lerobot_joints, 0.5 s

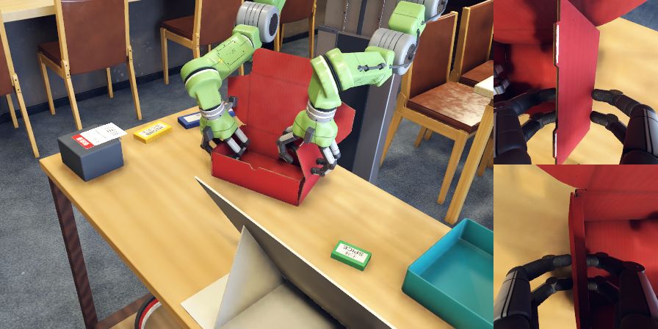R joints -6 14 29 44 141 131 48, 488 -112 18, -30 12 -95, -1 99 13, 6, tips 18 -11 128, 18 11 127, -18 11 126, -18 -11 126. L joints -6 6 35 63 137 141 49, 505 106 87, -12 -18 -98, -9 98 -17, 43, tips 18 28 131, 18 -31 130, -18 -31 131, -18 29 130. Torso joints 759. Base. Camera 1335 441 672, -72 -42 -56, -53 85 4
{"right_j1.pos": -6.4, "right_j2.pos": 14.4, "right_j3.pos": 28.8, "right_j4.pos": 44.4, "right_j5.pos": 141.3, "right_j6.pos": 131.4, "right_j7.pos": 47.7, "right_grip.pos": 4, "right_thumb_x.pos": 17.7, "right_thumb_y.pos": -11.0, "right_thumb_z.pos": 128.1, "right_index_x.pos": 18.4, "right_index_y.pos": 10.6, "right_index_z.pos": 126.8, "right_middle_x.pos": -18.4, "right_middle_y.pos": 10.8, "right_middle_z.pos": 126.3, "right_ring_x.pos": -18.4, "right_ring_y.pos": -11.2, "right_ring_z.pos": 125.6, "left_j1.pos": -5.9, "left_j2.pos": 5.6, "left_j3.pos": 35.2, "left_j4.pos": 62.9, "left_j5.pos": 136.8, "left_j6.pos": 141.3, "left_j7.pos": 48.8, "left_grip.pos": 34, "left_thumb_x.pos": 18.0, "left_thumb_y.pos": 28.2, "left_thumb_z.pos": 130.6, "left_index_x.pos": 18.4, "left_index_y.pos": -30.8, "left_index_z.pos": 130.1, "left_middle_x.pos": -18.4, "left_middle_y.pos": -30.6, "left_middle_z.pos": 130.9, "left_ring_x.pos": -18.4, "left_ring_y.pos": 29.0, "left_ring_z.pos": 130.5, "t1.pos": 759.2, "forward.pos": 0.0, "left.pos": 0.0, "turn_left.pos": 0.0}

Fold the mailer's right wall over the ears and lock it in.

{"right_j1.pos": -6.3, "right_j2.pos": 15.5, "right_j3.pos": 27.2, "right_j4.pos": 43.3, "right_j5.pos": 142.4, "right_j6.pos": 130.1, "right_j7.pos": 48.1, "right_grip.pos": 0, "right_thumb_x.pos": 18.7, "right_thumb_y.pos": -0.1, "right_thumb_z.pos": 121.4, "right_index_x.pos": 18.4, "right_index_y.pos": -6.7, "right_index_z.pos": 116.9, "right_middle_x.pos": -18.4, "right_middle_y.pos": -4.0, "right_middle_z.pos": 118.4, "right_ring_x.pos": -18.4, "right_ring_y.pos": 4.5, "right_ring_z.pos": 117.7, "left_j1.pos": 8.7, "left_j2.pos": -5.8, "left_j3.pos": 45.4, "left_j4.pos": 69.5, "left_j5.pos": 138.7, "left_j6.pos": 150.3, "left_j7.pos": 31.5, "left_grip.pos": 27, "left_thumb_x.pos": 18.8, "left_thumb_y.pos": 29.4, "left_thumb_z.pos": 131.0, "left_index_x.pos": 18.4, "left_index_y.pos": -20.8, "left_index_z.pos": 130.9, "left_middle_x.pos": -18.4, "left_middle_y.pos": -21.8, "left_middle_z.pos": 130.6, "left_ring_x.pos": -18.4, "left_ring_y.pos": 28.9, "left_ring_z.pos": 131.2, "t1.pos": 758.6, "forward.pos": 0.0, "left.pos": 0.1, "turn_left.pos": 0.0}
